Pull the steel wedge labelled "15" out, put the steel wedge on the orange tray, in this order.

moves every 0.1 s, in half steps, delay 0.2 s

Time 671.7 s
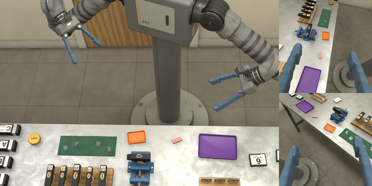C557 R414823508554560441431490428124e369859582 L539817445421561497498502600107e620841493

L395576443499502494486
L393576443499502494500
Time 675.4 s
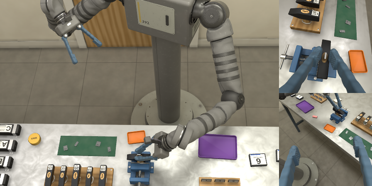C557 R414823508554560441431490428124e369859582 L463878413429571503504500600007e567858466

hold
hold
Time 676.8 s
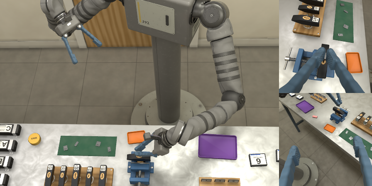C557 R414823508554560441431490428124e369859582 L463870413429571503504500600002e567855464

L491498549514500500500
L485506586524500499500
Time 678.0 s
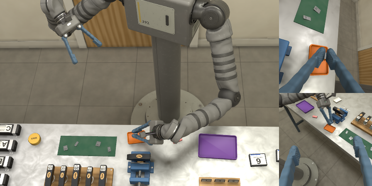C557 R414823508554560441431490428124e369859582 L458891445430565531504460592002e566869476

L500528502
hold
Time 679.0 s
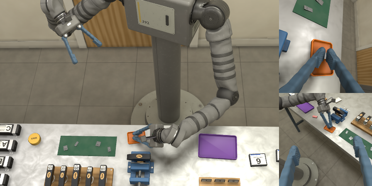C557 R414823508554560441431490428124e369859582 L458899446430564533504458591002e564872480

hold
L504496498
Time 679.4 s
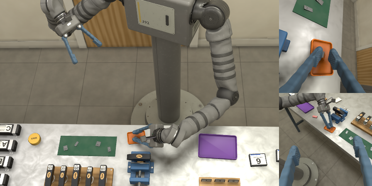C557 R414823508554560441431490428124e369859582 L458899446430564533504458591015e565872480

L530456485
L542438479500500500506
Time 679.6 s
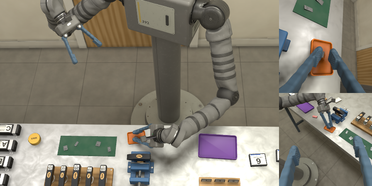C557 R414823508554560441431490428124e369859582 L458898446430564533504458591015e565872480

L552422476
L555420474500500500540e537466474
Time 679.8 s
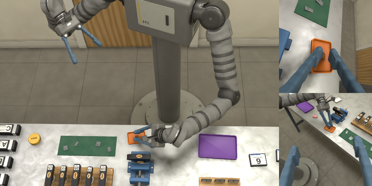C557 R414823508554560441431490428124e369859582 L460896445430564533504458591015e566871479

L552426476502500500539e532468476
L540444481e522476481
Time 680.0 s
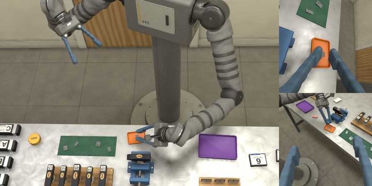C557 R414823508554560441431490428124e369859582 L464890443430564532504458591021e569868477

L525466489
hold
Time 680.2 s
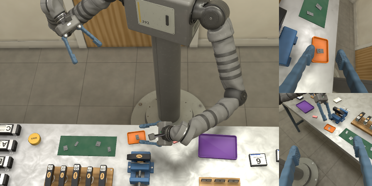C557 R414823508554560441431490428124e369859582 L468884441430564532504458591060e572866475

hold
hold
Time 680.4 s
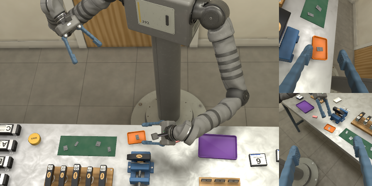C557 R414823508554560441431490428124e369859582 L471881440430564533504458591060e574864474

hold
hold
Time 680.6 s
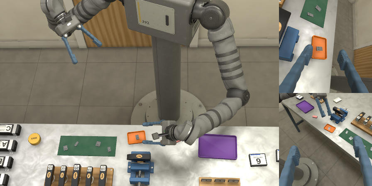C557 R414823508554560441431490428124e369859582 L471880440430564533504457590060e574864474

hold
hold
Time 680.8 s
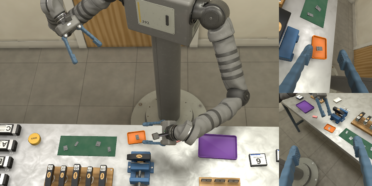C557 R414823508554560441431490428124e369859582 L471880440430564533504457590060e574864474

hold
hold
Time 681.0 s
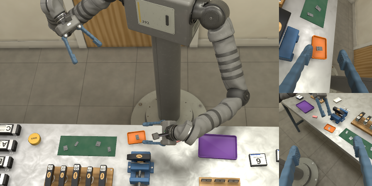C557 R414823508554560441431490428124e369859582 L471880440430564533504457590060e574864474

hold
hold
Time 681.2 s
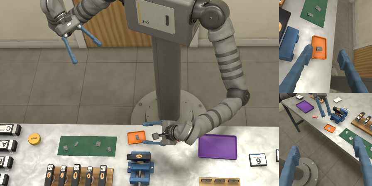C557 R414823508554560441431490428124e369859582 L471880440430564533504457590060e574864474

hold
hold
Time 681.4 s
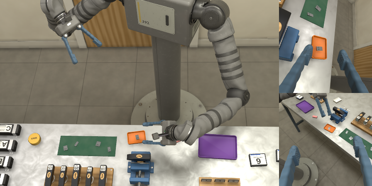C557 R414823508554560441431490428124e369859582 L471880440430564533504457590060e574864474

done
